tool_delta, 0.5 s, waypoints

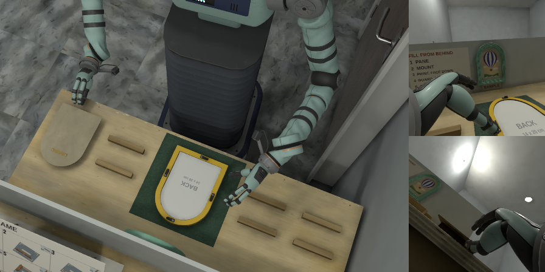R -340 1551 753, -18 37 -91, -14 -93 -35, 23, tips 13 21 104, 18 57 105, 3 57 105. L 119 1462 446, -76 64 -10, 18 36 92, 81, tips 13 10 103, 18 -88 104, 4 -87 106. Base. Camera 1577, 3 92 38, 100 -3 0

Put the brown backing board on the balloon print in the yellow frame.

R498504517500500500501t500500500i500500499 L500500500500500500495t500496501i500506500m500502500 B500500500
